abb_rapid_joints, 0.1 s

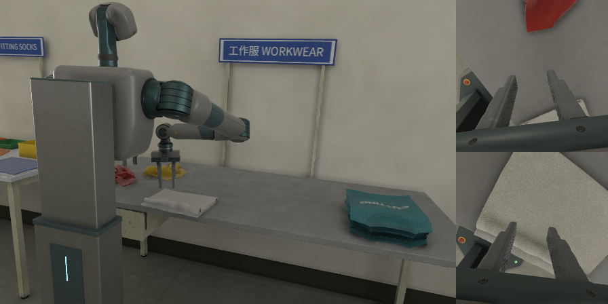R joints 71 21 -98 124 -112 91 85, 406 -42 886, 0 -5 -100, 34 -94 5, 50. L joints 97 43 -117 125 81 -69 -30, 478 206 948, -1 0 -100, 92 -39 0, 49. Torso joints 795. Base. Camera -874 -691 1375, 94 26 -22, 28 -96 5
T_ROB_R: MoveAbsJ [71.2,20.8,-98.4,123.7,-112.4,90.5,85.0], vmax, fine, tool0;
T_ROB_R: g_MoveTo 49.8;
T_ROB_L: MoveAbsJ [96.7,43.3,-116.9,125.2,81.0,-68.9,-30.3], vmax, fine, tool0;
T_ROB_L: g_MoveTo 49.2;
Set_torso [794.9];
Set_base [0.0,0.0,0.0];

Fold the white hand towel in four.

T_ROB_R: MoveAbsJ [69.5,16.3,-98.0,118.6,-113.3,92.3,92.4], vmax, fine, tool0;
T_ROB_L: MoveAbsJ [98.0,45.2,-116.5,120.0,84.1,-68.9,-42.1], vmax, fine, tool0;
T_ROB_L: g_MoveTo 46.2;
Set_base [0.0,0.1,0.0];
